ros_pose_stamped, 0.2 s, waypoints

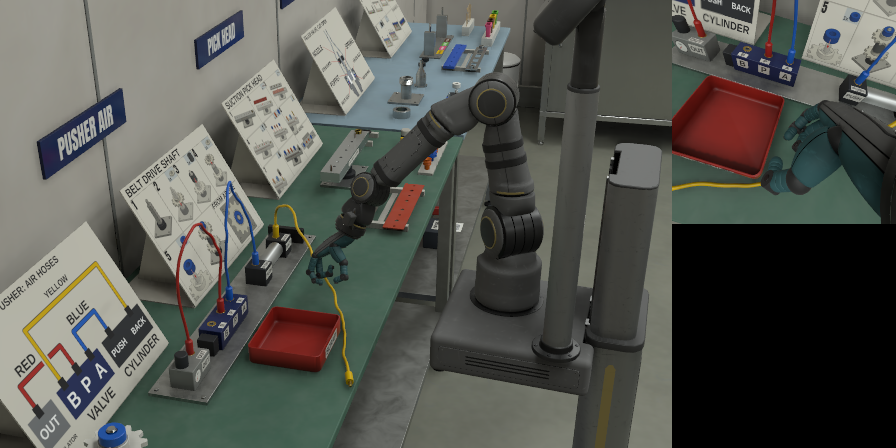R 409 106 98, -23 49 -84, 94 -11 -32, 16, tips 14 20 90, 14 59 91, 5 36 62. Camera -166 1662 1058, 30 -84 -44, -94 -33 -2
pose: {position: {x: 0.4091, y: 0.1062, z: 0.0983}, orientation: {x: -0.741, y: -0.610, z: -0.072, w: 0.272}}
gripper: {position: 0.0156}
thumb: {thumb_x: 0.0143, thumb_y: 0.0196, thumb_z: 0.0903}
index: {index_x: 0.0140, index_y: 0.0592, index_z: 0.0915}
middle: {middle_x: 0.0054, middle_y: 0.0365, middle_z: 0.0623}

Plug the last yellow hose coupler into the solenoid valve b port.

pose: {position: {x: 0.3827, y: 0.1551, z: 0.0880}, orientation: {x: -0.671, y: -0.691, z: -0.079, w: 0.255}}
gripper: {position: 0.0159}
thumb: {thumb_x: 0.0141, thumb_y: 0.0194, thumb_z: 0.0903}
index: {index_x: 0.0139, index_y: 0.0592, index_z: 0.0914}
middle: {middle_x: 0.0055, middle_y: 0.0364, middle_z: 0.0622}
